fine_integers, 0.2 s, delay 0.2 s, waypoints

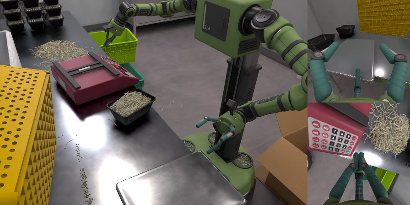R 434 -510 123, 48 -26 -84, 72 -42 55, 2. L 424 361 105, 98 19 -2, 18 -89 43, 102. Camera 906 830 714, -41 -71 -58, -86 50 0
43377,-50959,12321,22675,13097,4097,184,42427,36052,10469,20208,6660,20721,10200

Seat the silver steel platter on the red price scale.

43403,-50916,12329,22677,13102,4097,32,40667,37679,8959,19358,9072,21379,10200
